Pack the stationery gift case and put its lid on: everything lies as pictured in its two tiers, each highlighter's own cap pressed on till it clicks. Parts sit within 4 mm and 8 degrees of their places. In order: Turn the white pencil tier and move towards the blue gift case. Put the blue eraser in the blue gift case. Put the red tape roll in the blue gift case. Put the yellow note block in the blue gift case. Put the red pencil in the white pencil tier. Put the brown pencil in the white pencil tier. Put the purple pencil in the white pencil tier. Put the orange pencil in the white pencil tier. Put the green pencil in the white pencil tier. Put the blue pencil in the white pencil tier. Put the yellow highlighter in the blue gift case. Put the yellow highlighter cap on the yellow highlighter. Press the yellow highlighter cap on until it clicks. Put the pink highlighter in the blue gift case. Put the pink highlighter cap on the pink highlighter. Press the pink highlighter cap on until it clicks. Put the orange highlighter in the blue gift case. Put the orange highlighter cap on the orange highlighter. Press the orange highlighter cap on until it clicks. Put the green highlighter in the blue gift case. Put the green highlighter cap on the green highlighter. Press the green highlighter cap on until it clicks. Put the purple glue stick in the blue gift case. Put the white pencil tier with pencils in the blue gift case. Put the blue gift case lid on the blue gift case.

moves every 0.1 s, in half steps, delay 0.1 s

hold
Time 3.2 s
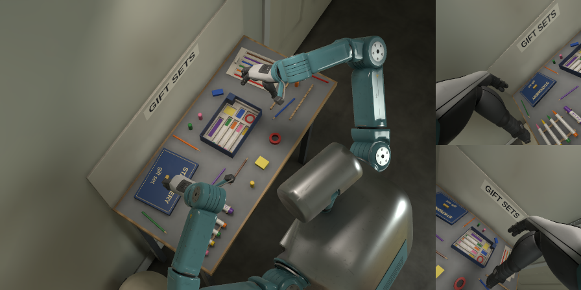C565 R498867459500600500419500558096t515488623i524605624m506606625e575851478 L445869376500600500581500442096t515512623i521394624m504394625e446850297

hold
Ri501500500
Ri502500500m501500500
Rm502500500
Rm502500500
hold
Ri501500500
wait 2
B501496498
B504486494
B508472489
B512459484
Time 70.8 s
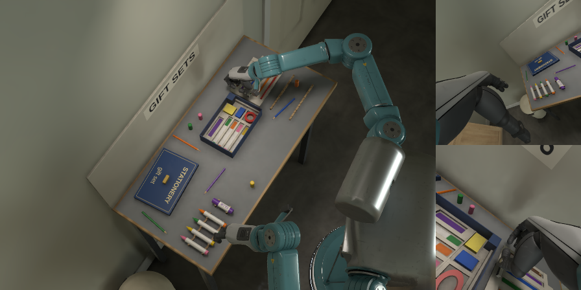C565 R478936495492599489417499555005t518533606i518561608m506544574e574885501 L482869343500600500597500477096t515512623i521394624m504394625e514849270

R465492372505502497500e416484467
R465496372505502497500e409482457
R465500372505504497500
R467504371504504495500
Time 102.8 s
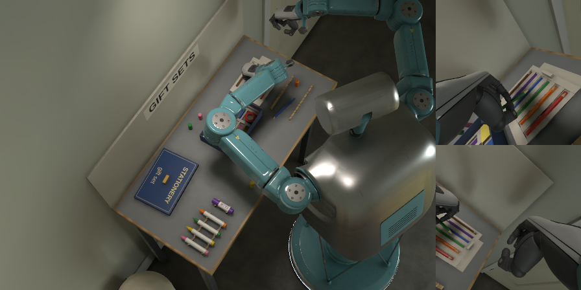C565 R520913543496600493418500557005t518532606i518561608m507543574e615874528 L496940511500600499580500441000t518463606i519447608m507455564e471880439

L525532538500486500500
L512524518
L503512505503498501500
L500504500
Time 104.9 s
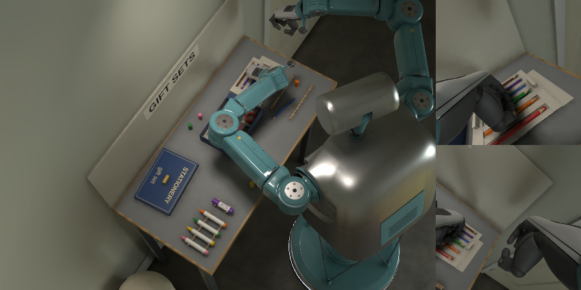C565 R520913543496600493418500557005t518532606i518561608m507543574e615874528 L499950516512598518582500443000t518464606i519446608m507455564e469889437

Lt500504500i500495500m500500501
Li499494500m500501505
Lt500502500m500500506
Li499497500m500500506
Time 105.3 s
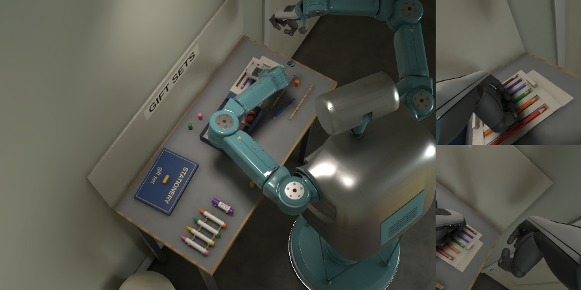C565 R520913543496600493418500557005t518532606i518561608m507543574e615874528 L499950516512598518582500443004t518467606i519441608m507456567e469889437

Lm500500504
L500498500
L502486499500502500500
L502472496500506500500m500500501
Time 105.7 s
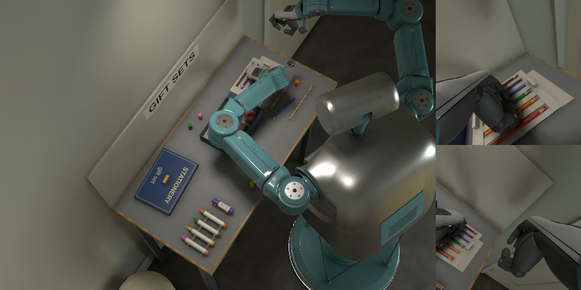C565 R520913543496600493418500557005t518532606i518561608m507543574e615874528 L499950516512598518582500443005t518467606i518439608m507456572e469889437

L507472488498520501500m500500502e486474486
L511480481497536502500
L518486473495550503500
L522490468493558504500
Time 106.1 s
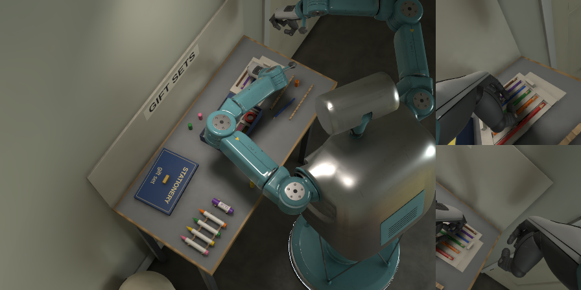C565 R520913543496600493418500557005t518532606i518561608m507543574e615874528 L501945513514598514570500429005t518468606i518439608m507456573e464885432

L523494466494564506500
L523496463497566507500e473486463
L523500463497566507500e478482467
L526502463497566507500
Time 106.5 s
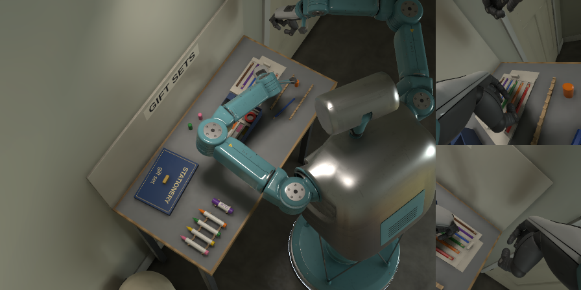C565 R520913543495600493418500557005t518532606i518561608m507543574e615874528 L505944506513599506536500407005t518468606i518439608m507456574e459883426

L526504463498568508500
L525502462500568507500
L525504462500566507500
L523506463501566509500
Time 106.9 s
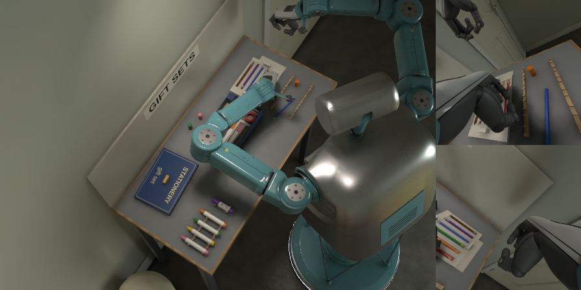C565 R520913543496600493418500557005t518532606i518561608m507543574e615874528 L511944497508600499482500402005t518468606i518439608m507456574e455881420

L523506463503564508500
L523504466504560507500e494500492
L519504471503550505500e498502497
L514504478502538503500e499506498
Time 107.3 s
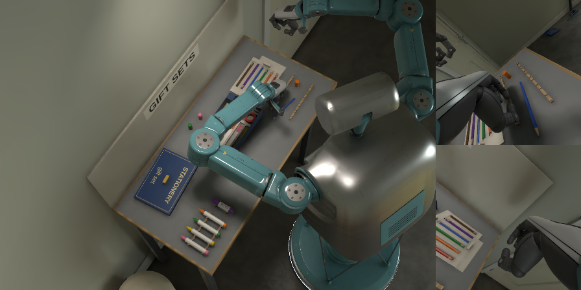C565 R520913543496600493418500557005t518532606i518561608m507543574e615874528 L516945490502600499441500419005t518468606i518439608m507456574e454881418

L508502487501524502500
L503502493501514502500
L501502497
hold
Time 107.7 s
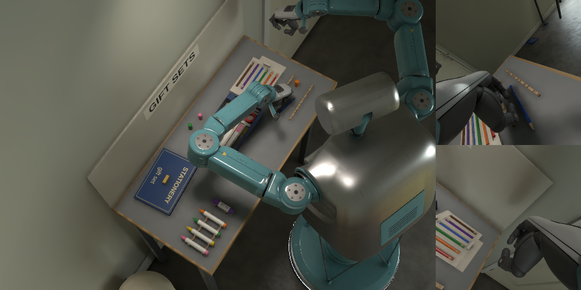C565 R520913543496600493418500557005t518532606i518561608m507543574e615874528 L517946487500600500429500430005t518468606i518439608m507456574e454882418

hold
L498512501t500502501i500498500
L495524503498502501500
L495528503
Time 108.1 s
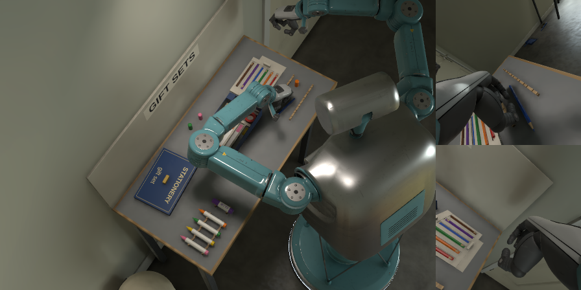C565 R520913543496600493418500557005t518532606i518561608m507543574e615874528 L517946487500600500429500430005t518468606i518439608m507456574e454883418

L497522502
L498516501
L500508500
L503504498
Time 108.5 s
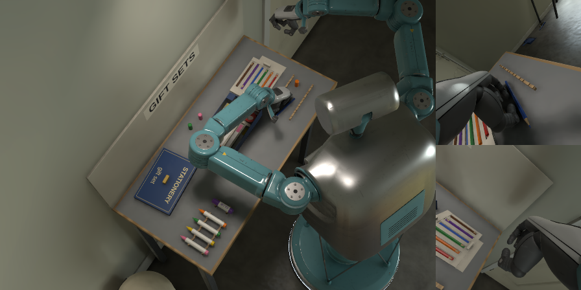C565 R520913543496600493418500557005t518532606i518561608m507543574e615874528 L516951488500600499428499430008t518469607i518437608m507456574e454886418

L507502493
L513500487
L516500484
L513500487
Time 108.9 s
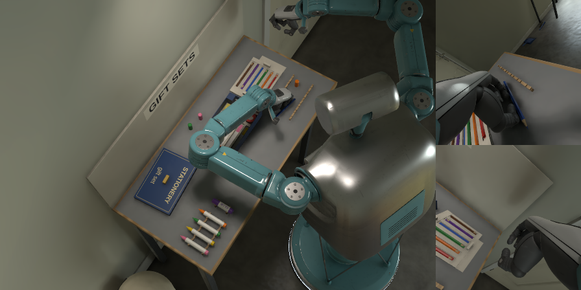C565 R520913543496600493418500557005t518532606i518561608m507543574e615874528 L518952486500600499428499430008t518469607i518437608m507456574e454886418

L509500489
hold
hold
hold
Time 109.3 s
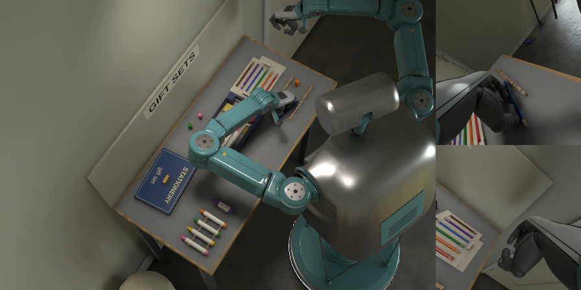C565 R520913543496600493418500557005t518532606i518561608m507543574e615874528 L520952484500600500428499430008t518469607i518437608m507456574e454885418

Rt500498500i500502500 L498496504
L496490505
L498478504e499482498
R501502497 L497462499e498474494
